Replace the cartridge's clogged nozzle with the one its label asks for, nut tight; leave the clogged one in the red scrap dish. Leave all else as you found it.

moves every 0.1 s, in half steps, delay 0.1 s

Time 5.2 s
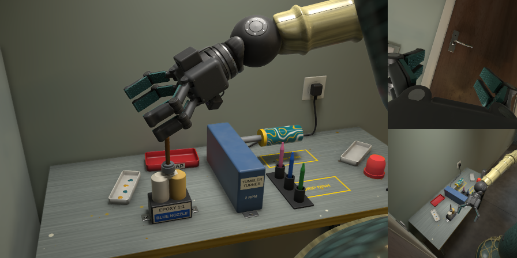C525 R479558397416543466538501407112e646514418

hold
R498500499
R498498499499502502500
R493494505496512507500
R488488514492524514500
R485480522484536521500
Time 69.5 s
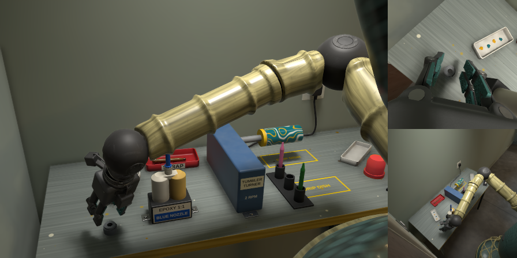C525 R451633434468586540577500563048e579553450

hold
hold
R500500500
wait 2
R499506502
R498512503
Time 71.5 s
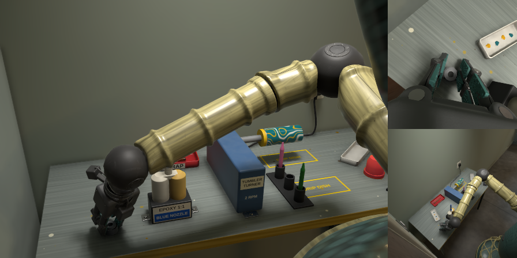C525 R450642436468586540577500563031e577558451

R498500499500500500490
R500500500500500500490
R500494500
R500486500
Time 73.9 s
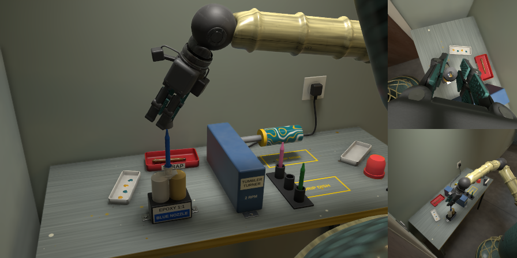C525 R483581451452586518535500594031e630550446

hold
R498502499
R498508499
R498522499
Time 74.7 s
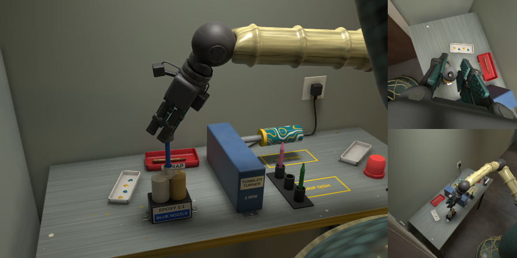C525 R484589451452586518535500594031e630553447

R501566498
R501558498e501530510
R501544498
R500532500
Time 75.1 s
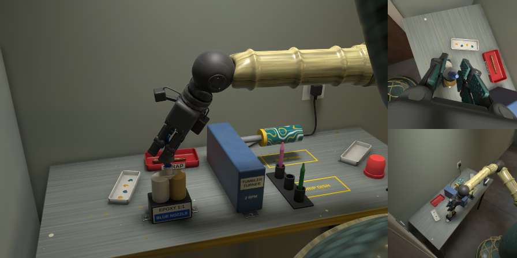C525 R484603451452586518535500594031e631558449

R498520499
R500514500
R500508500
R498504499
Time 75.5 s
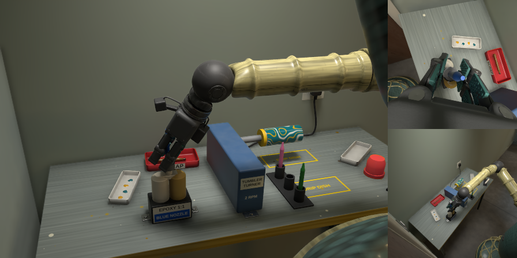C525 R484609451452586518535499594031e631561450

hold
hold
R500502500500516500500
R502502501500534500500
R503502502500552500500
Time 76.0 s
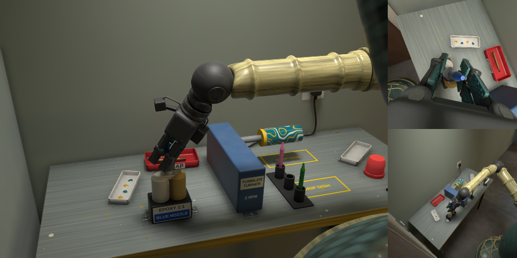C525 R484609451454586522543500590031e630560450

R503502502500566500500e455464498
R503502502500578500500e439472502
R505502503500586500500e425474503
R506502501500594500500
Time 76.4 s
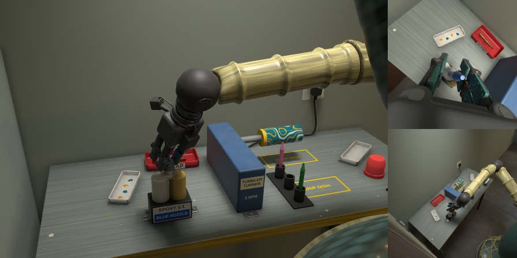C525 R484609452470586542581500558031e621553450

R507504499500600500500e401462497
R507504499500604500500
R508504498500608500500
R507504495500612500500e400460478
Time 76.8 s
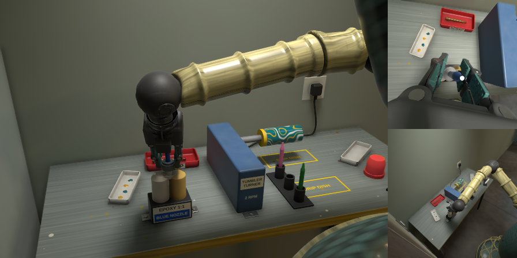C525 R486609452501586551600500498031e601545449

R507504495500612500500e409460474
R507504492500612500500
R505504491502612501500
R503504490502612501500
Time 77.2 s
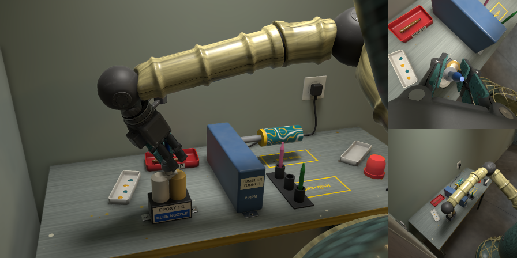C525 R487609451539586534566499425031e583538444

R501504489500612500500
R500504491501612498500
R499504490503612499500
R496504491503610499500
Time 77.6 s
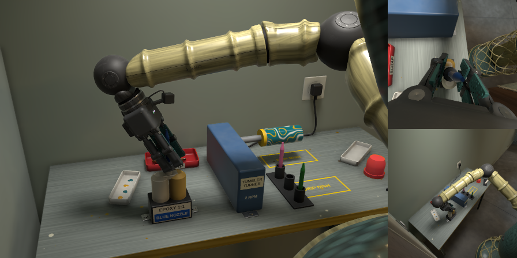C525 R488609449550586489479499402031e576541444

R496504491500610500500
R493504492501610498500e560502508
R492504493501612498500e572496506
R491504495501612498500e585488500
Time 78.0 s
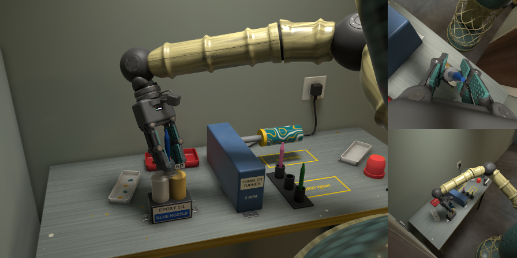C525 R487609448531586459420499440031e585541446

R490504497501612498500
R491504500501612498500
R491504500501612498500
R492504502501612498500
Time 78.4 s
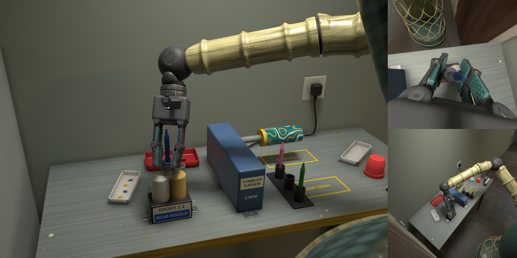C525 R485609448485586451404499528031e604537445

R494504503501610498500
R495504504501604498500e548424444
R497502505501590498500e534440452
R498502503500572500500
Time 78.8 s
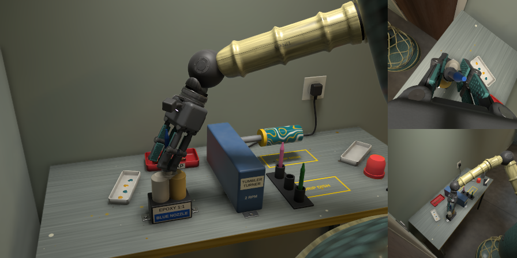C525 R484609448457586472445499584031e619523435

R499502502498552499500
R499502502499534497500
R500502500498516499500
hold
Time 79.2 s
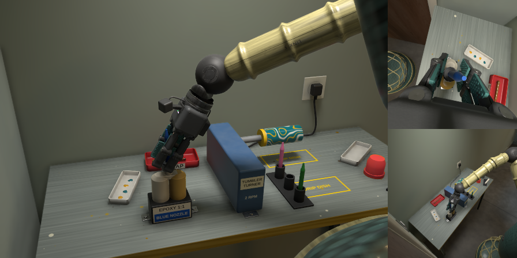C525 R483609449449586492484500599031e619512426

hold
R500500500500500500500
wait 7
R500500500500500500514
hold
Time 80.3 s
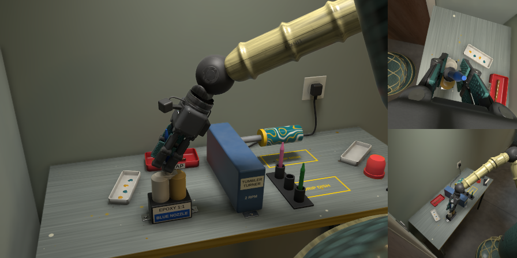C525 R483609449449585493485500599031e619511425

hold
hold
R498500499500496500500
R499500497501480498500
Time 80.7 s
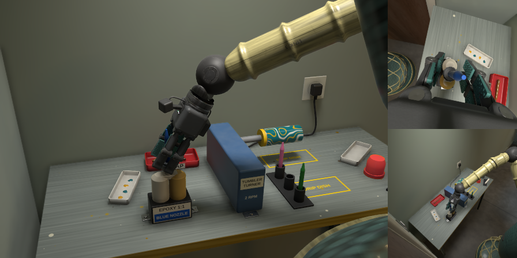C525 R483609449449585492485500599045e619511425

R498500495499458497500
R498502495498434499500
R500502496497414501500
R503502495499400502500
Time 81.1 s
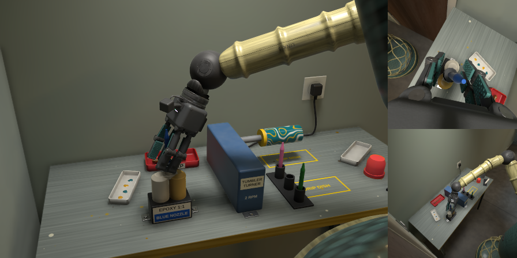C525 R483609448456586475450500586045e620522434

R504502493500392500500
R505502491498388499500
R506500494498386499500
R506500497500386500500
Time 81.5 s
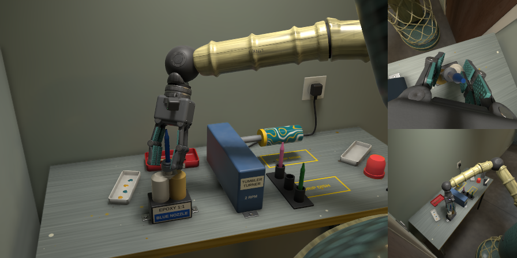C525 R485609448482586452406500535045e610540446

R507500499500386500500
R507500499499386497500
R506500501501386498500
R505500503501386498500
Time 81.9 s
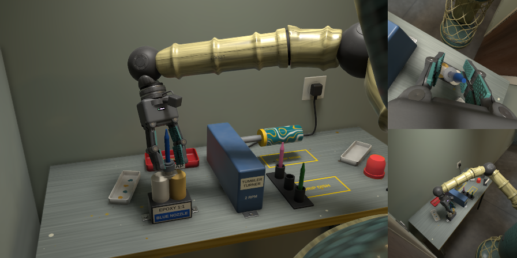C525 R487609448528586457417499444045e590546448

R504498505501386498500
R502500505501386498500
R501500507501386498500
R499498506503388499500e491448474
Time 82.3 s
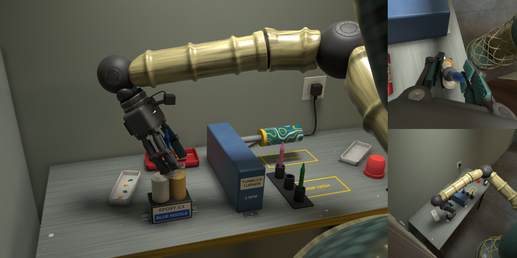C525 R488609449550586492485499401045e578546447

R499496506503390499500e499398449
R497496505500390500500e520404452
R497498505500390500500
R495502509500388500500
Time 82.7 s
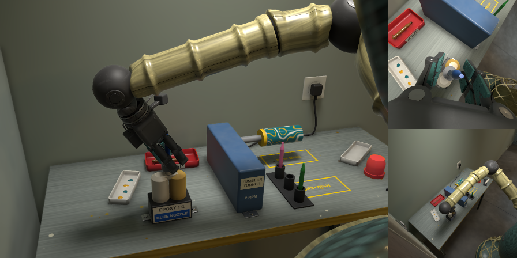C525 R487609451540586532563500422045e578530439

R493500508499388502500
R493496501499386502500
R494498499499386502500
R493502501500392500500e612544522
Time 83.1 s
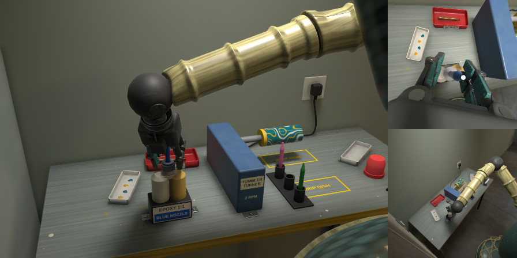C525 R486609452503586552600500495045e596530441

R494502499500398500500
R493500496497406501500
R496498495497414501500e584558513
R497500498499420502500
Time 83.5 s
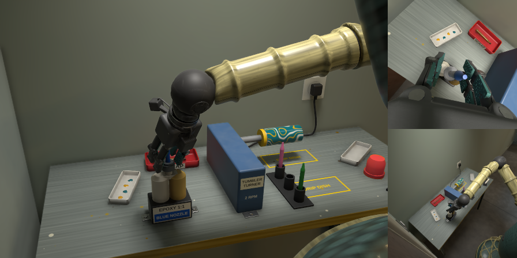C525 R484609451471586543582499557045e618539444

R497502498499430502500
R497500498497442501500
R497500498497464501500
hold
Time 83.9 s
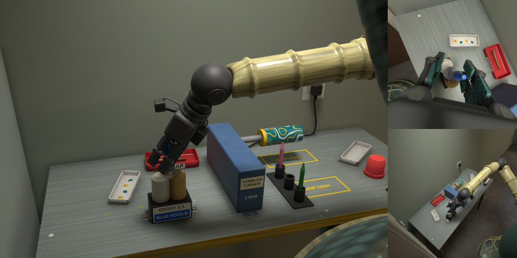C525 R484609451453586521539499592045e630549446

hold
hold
R500498500500500500460
R500500500500500500460
R500500500500500500460
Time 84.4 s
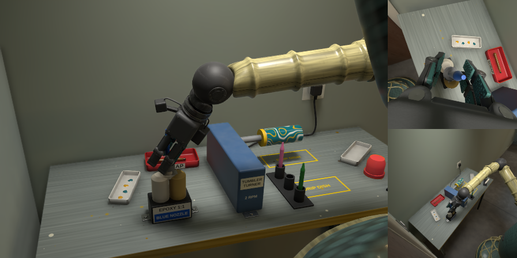C525 R484609451452586519537500593044e631551447

R500500500500500500490
R500500500500506500490
R499500502500520500490
R501500503500538500500e480476495
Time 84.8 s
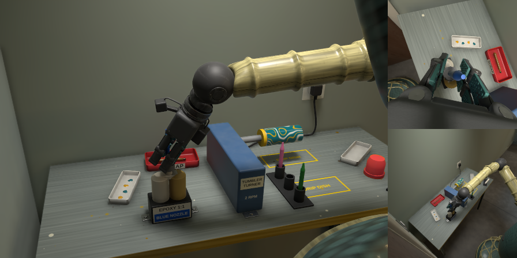C525 R484609451452586520538500592031e631551447

R501500503500556500500
R502500504500570500500
R502500504501580498500e427448491
R504500505500588500500
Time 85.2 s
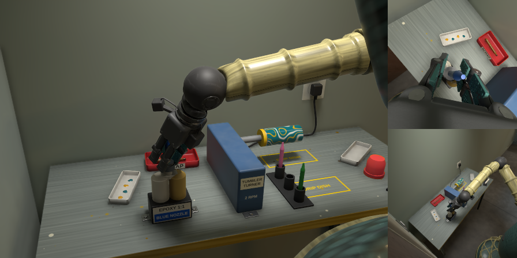C525 R484609451461586533565500576031e623543445

R505500503500594500500
R506500501501600498500
R506500501500606500500e390466484
R507500499500608500500
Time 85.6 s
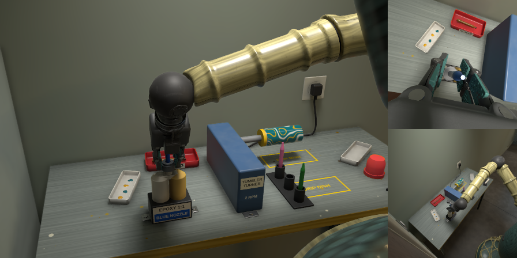C525 R485609452495586551600500510031e603532442

R508500498500610500500
R506500497501610498500
R506500494501610498500e422484479
R506500494501610498500e434478474
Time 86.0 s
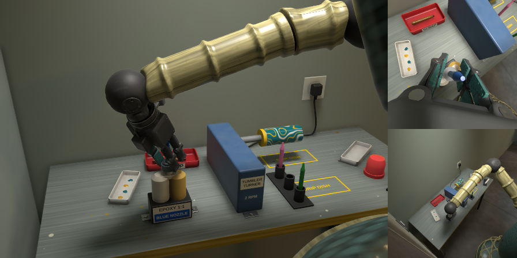C525 R487609451530586541582500442031e583528438

R505500491501610498500e456504493
R503500490501610498500e479524509
R500500491501610498500
R499500490501610498500
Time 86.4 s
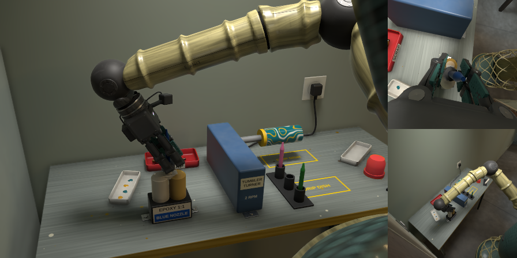C525 R487609450551586506513499401031e573529437

R499500490501610498500
R496500491501610498500
R495500493501610498500
R493500492501610498500
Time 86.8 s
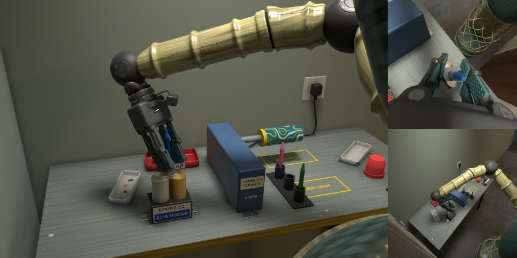C525 R487609448536586463429499430031e578530439

R492500493501610498500
R491500495501610498500
R490500497501610498500
R491500500501610498500
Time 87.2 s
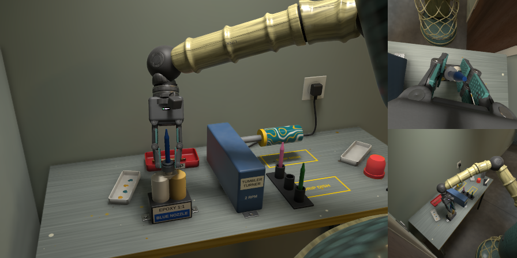C525 R485609448497586449400499504031e594526438

R490500501501610498500
R492500502501610498500e555432444
R494500503500600500500e543444448
R495500504500584500500e529454457
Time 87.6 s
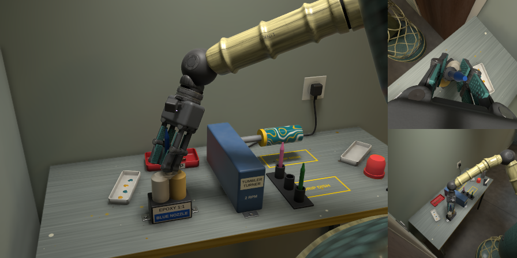C525 R484610448464586463428500569031e609513429

R496498502500564500500e513464466
R495498502500546500500e502470471
R496498500500528500500
hold
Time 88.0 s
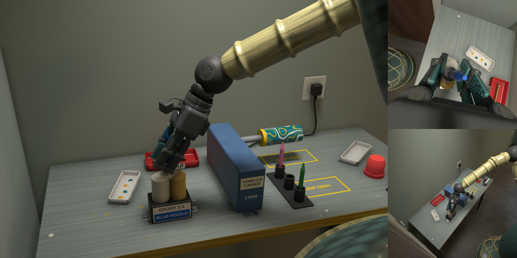C525 R483610449450586490481500598031e613505421

hold
R500500500500500500500
hold
hold
